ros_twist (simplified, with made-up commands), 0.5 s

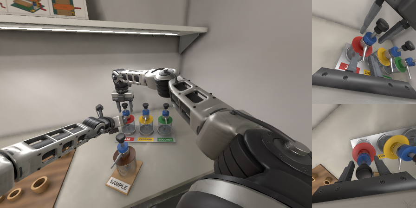R 598 -341 1034, 0 0 -100, -73 -68 0, 58. L 552 -283 1004, 42 -73 -54, -70 -64 32, 30. Base. Head -48 29. Camera 102 -68 1370, 59 -65 -48, -74 -67 0

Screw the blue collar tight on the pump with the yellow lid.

right_twist: {linear: {x: -0.001, y: -0.001, z: 0.152}, angular: {x: 0.00, y: 0.00, z: 0.00}}
right_gripper: {position: 0.058}
left_twist: {linear: {x: -0.018, y: 0.038, z: 0.103}, angular: {x: 0.00, y: 0.00, z: 0.00}}
left_gripper: {position: 0.030}
cmd_vel: {linear: {x: 0.000, y: 0.000}, angular: {z: 0.000}}
head: {pan: 0.00, tilt: 0.00}
